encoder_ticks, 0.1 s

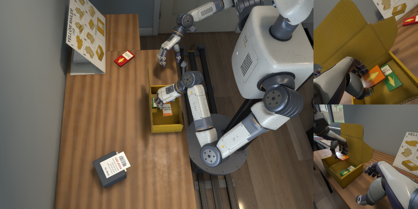R joints -29 56 3 122 90 -38 -9, 367 -227 126, -7 58 -81, 92 35 17, 72, tips 15 3 124, 21 90 126, 4 91 125, -13 91 122, -27 89 109. L joints 32 16 -66 119 2 -104 68, 421 -1 122, -1 1 -100, -100 -2 1, 40, tips 15 -15 124, 21 -70 125, 4 -70 126, -12 -68 122, -28 -66 109. Torso joints 763. Camera 568 620 1256, -8 -47 -88, -100 8 5
1723,2683,2080,3441,3069,1619,1943,72,15,3,124,21,90,126,4,91,125,-13,91,122,-27,89,109,2407,2232,1297,3406,2067,865,2822,40,15,-15,124,21,-70,125,4,-70,126,-12,-68,122,-28,-66,109,763

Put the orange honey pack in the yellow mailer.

1744,2641,2064,3432,2933,1669,2198,72,15,3,124,21,91,125,4,91,126,-12,90,122,-28,93,108,2403,2227,1278,3367,2073,935,2803,26,15,-30,122,21,-62,124,4,-64,124,-12,-66,121,-28,-66,109,764
